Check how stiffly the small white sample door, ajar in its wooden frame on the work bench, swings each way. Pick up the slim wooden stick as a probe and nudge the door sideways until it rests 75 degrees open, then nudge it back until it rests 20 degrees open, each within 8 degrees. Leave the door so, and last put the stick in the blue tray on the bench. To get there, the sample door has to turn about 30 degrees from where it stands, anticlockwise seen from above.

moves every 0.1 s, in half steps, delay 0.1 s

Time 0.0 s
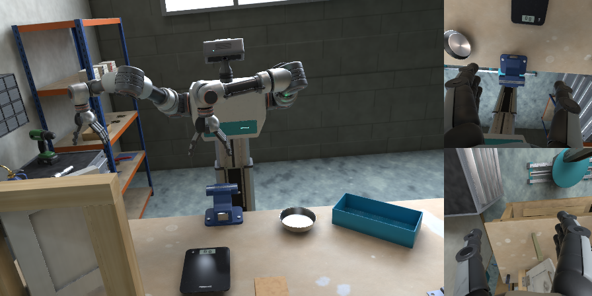C522 R335621615500600500600500499126t500425645i523574647m500574647r477574647e408549571 L479618544500600500400500501126t500576645i523426647m500426647r477426647e561558560

hold
B500498495
B500494484
B500488468
B500482453
B501478442
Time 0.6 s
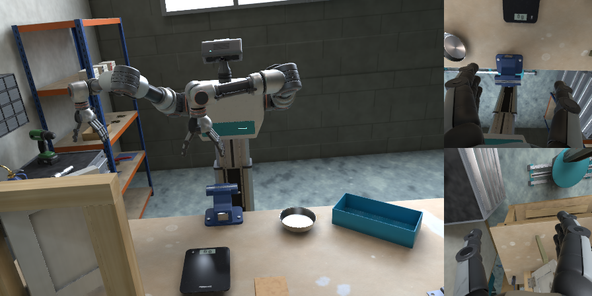C522 R330620626499600501600501492126t500425645i523574647m500574647r477574647e401549575 L469618546499600500400499508126t500576645i523426647m500426647r477426647e553558557

B503475435
B504474432
B504475433
B505477437
B506481446
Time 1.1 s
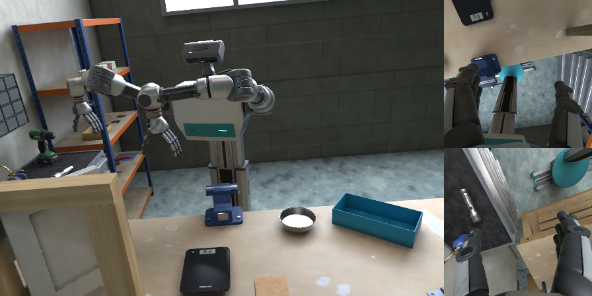C522 R311621669500600500595500467126t500425645i523574647m500574647r477574647e369549602 L425618557500600500405500533126t500576645i523426647m500426647r477426647e512558547

B506485458
B504491472
B501496488
hold
hold
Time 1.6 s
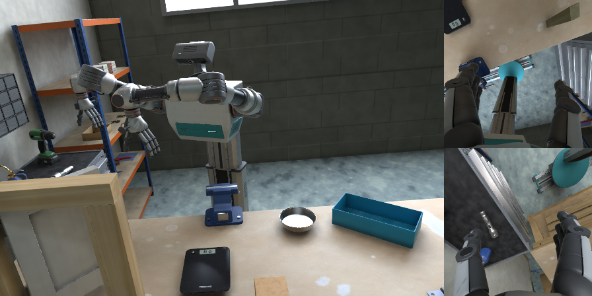C522 R306622689500600500590500457126t500425645i523574647m500574647r477574647e354549619 L407619565501600500410501543126t500576645i523426647m500426647r477426647e488558544

hold
hold
hold
hold
hold
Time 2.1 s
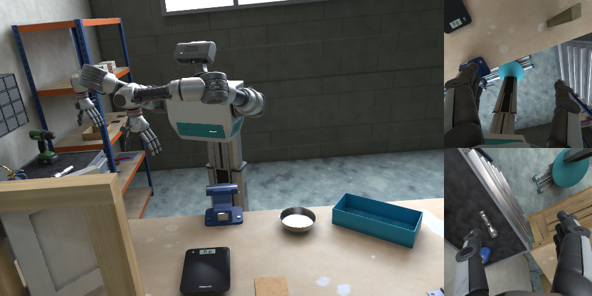C522 R306621689500600500590500457126t500425645i523574647m500574647r477574647e354549618 L408618564500600500410500543126t500576645i523426647m500426647r477426647e489558544

hold
hold
L496506492498504506500t500498500i500502500m500502500r500502500
L489512485496510512500t500492500i500508500m500508500r500508500
L485516477493514520500t500488500i500512500m500512500r500512500
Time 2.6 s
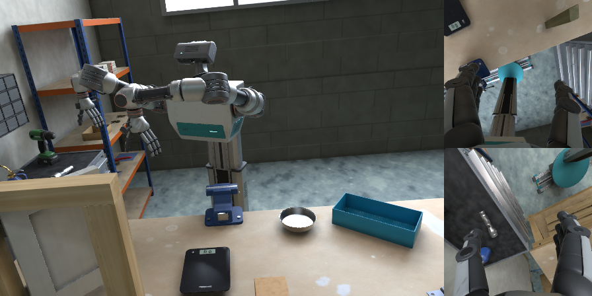C522 R307621689500600500590500457126t500425645i523574647m500574647r477574647e354549618 L407619563497600499411498545126t500575645i523427647m500427647r477427647e489558544

L482520470490518525500t500489500i500511500m500511500r500511500
L483524468490520527500t500491500i500511500m500511500r500511500
L482526470489522529500t500493500i500511500m500511500r500511500
L481524472489522529500t500494500i500511500m500511500r500511500
L479524475489522529500t500494500i500511500m500511500r500511500
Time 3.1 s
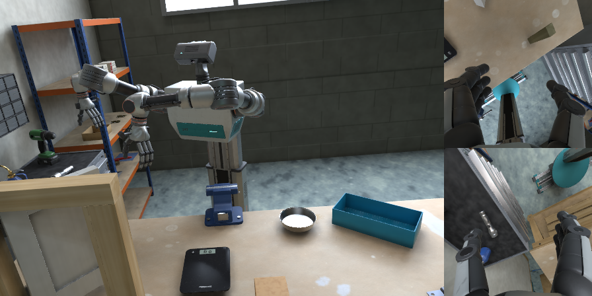C522 R307621689500600500590500457126t500425645i523574647m500574647r477574647e354549618 L402625555473596492423483562098t500561646i523445647m500445647r477445647e497563538

L479524478487522528500t500493500i500511500m500511500r500511500
L481524479487522528500t500492499i500510500m500510500r500510500
L481524482487522528500t500491499i500505500m500505500r500505500
L482524484487522528500t500490500i500504500m500504500r500504500
L481524486487522528500t500490500
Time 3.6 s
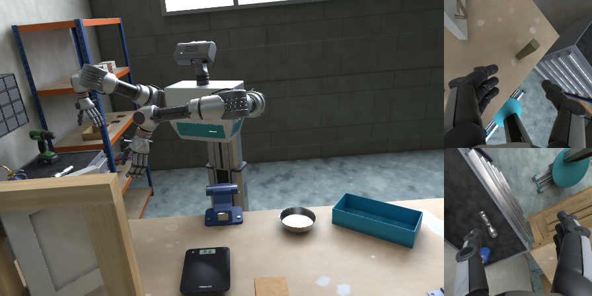C522 R307621689500600500590500457126t500425645i523574647m500574647r477574647e354549618 L396632549447584490444474579075t500551645i523458647m500458647r477458647e505571533

L479524488487522528500t500499500i500503500m500503500r500503500
L480526490484522528500t500492499i500507499m500507499r500507499
L482528494484522528500t500498500i500501500m500501500r500501500
L481528499486522527500t500496500i500501500m500501500r500501500e513536492
L480528500484520525500i500497500m500497500r500497500
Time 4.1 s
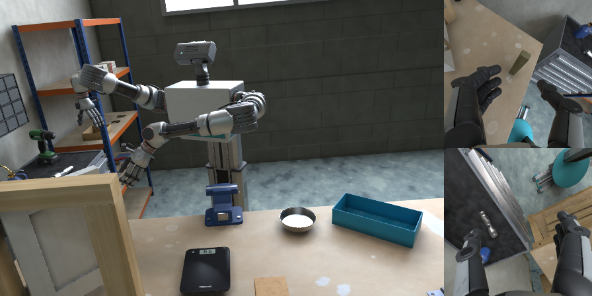C522 R307621689500600500590500457126t500425645i523574647m500574647r477574647e354549618 L390638547426566493470475592063t500543645i523463647m500463647r477463647e511583529

L479530502483520527500
L479534505483518527500
L481540506480516528500
L480544508479514529500
L480552508480510528500
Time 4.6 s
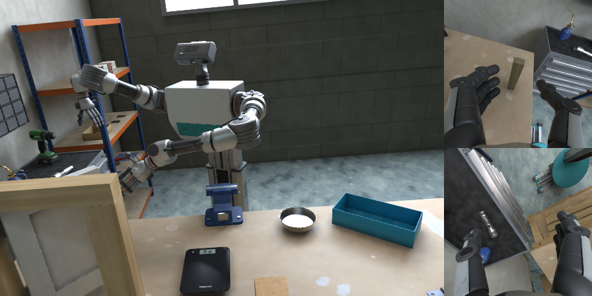C522 R307621689500600500590500457126t500425645i523574647m500574647r477574647e354549618 L384648548411545498492488599064t500542645i523460646m500460646r477460646e513596528

L482558504483506527500
L486554499486500522500
L492544494491496516500e518612530
L496526495496496509500
hold
